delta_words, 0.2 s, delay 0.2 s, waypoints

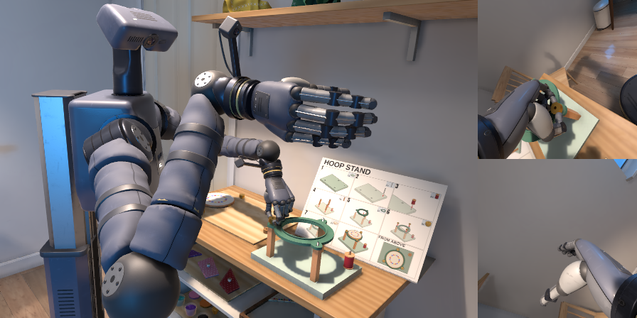R 152 45 481, 100 0 -3, -3 7 -100, 96, tips 15 -12 123, 21 106 124, 4 106 125, -13 107 122, -28 104 102. L 121 469 999, 0 100 1, -31 -1 95, 10, tips 18 -29 106, 18 -64 108, 7 -44 69, -10 -40 61, -21 -40 55. Base. Camera 600, 1 26 96, 100 -4 0

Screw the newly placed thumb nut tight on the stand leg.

R right 0 L left 1 near 2 cw 47 close 10t500492496i501509496m500500496r500499496l500499497 B500500500
